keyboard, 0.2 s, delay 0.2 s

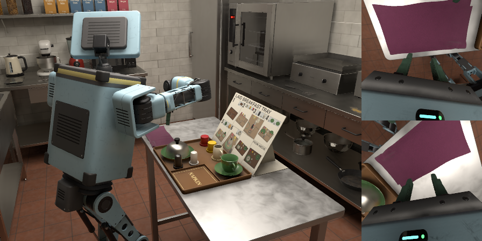R -91 647 1670, -13 99 -1, -3 1 100, 48. L -223 648 1669, 12 99 1, 3 0 -100, 48. Base. Camera 742, -1 36 93, 100 3 0

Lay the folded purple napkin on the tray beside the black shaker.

R> d1 r1 w9 q6 j1 L> d7 r2 s6 q6
